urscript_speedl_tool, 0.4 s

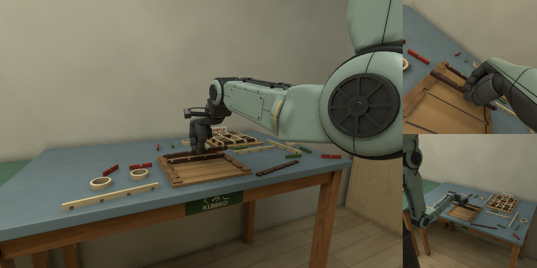R -9 204 676, -6 97 22, -32 -23 92, 4, tips 19 44 149, 31 67 150, 8 69 150, -13 50 71. Base. Camera 278, 0 22 98, 100 0 0

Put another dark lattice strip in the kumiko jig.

speedl(in_tool([-0.027, -0.057, 0.033, -0.07, -0.01, 0.00]), a=5)
rq_move(255)
set_thumb([0.000, 0.000, 0.000])
set_index([0.000, 0.000, 0.000])
set_middle([0.000, 0.000, 0.000])
set_ring([0.000, 0.000, 0.000])
set_base([0.000, 0.000, 0.000])
